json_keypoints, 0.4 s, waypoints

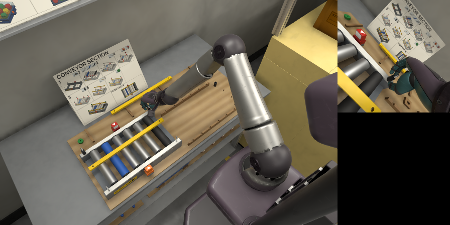R 634 74 104, 8 -2 -100, 96 27 7, 21, tips 14 29 124, 24 65 126, 6 65 125, -10 40 66, -21 39 59. Base. Camera 8 420 1130, 44 -33 -83, -61 -79 -1
{"arm": {"points": [623.8, 76.0, 223.7, 613.8, 68.0, 102.6, 653.3, 79.1, 105.6], "thumb": [14.5, 28.8, 124.0], "index": [24.1, 65.0, 125.7], "middle": [6.3, 64.7, 125.4], "ring": [-9.5, 40.2, 65.6], "little": [-21.1, 38.9, 59.5]}, "base": [0.0, 0.0, 0.000]}

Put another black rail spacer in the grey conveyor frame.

{"arm": {"points": [624.1, 75.9, 269.9, 614.1, 67.8, 148.8, 653.5, 78.9, 151.8], "thumb": [14.6, 28.3, 124.1], "index": [24.0, 64.9, 125.8], "middle": [6.3, 65.0, 125.4], "ring": [-9.6, 40.0, 65.5], "little": [-21.5, 39.6, 59.1]}, "base": [-0.2, 0.2, 0.000]}
